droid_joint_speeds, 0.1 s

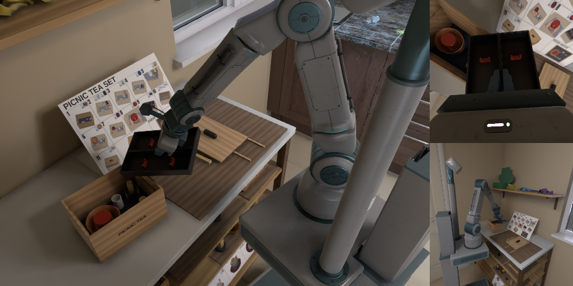R joints -36 13 3 129 -47 12 -142, 452 276 203, 47 20 -86, 66 -73 19, 7. Torso joints 597. Base. Camera -226 583 892, 59 -44 -68, -62 -78 -3

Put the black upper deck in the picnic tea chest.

[0.02, 0.03, -0.01, 0.10, -0.24, -0.56, -0.22, 1.00, 0.000, 0.000, 0.000, 0.00]
